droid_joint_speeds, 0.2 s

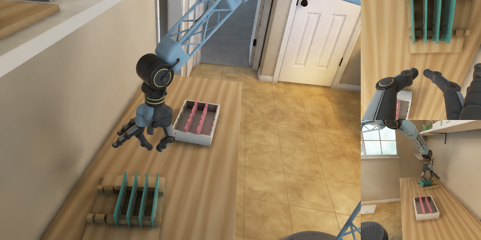R joints 44 78 51 88 104 -51 -139, 784 -141 137, 4 -1 -100, 100 -8 4, 11, tips 0 -18 176, 30 124 157, 0 16 178, -30 125 156. Torso joints 806. Base. Camera 689 547 757, 1 -80 -60, -100 -3 2

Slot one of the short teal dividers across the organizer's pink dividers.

[-0.41, 0.14, 0.08, -0.36, 0.07, -0.15, 0.01, 0.92, 0.000, 0.000, 0.000, 0.000, 0.000, 0.000, 0.000, 0.000, 0.000, 0.000, 0.000, 0.000, 0.000, 0.000, 0.000, 0.00]
